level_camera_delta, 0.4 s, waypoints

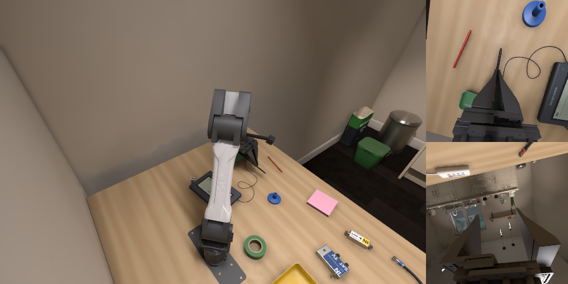R 586 513 -30, 73 34 59, -62 -1 78, 75. L 163 612 603, 31 93 -20, -73 10 -67, 4. Camera 655, 0 64 77, 100 0 0

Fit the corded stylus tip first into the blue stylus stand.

L515449465548525513496
